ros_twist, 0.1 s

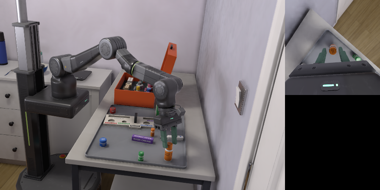R 742 -439 914, 20 -16 -97, -64 -77 0, 42. Camera 800 -1412 1511, -17 91 -38, 98 21 6

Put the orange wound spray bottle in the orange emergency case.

twist: {linear: {x: -0.003, y: 0.003, z: -0.028}, angular: {x: 0.00, y: 0.00, z: 0.00}}
gripper: {position: 0.042}
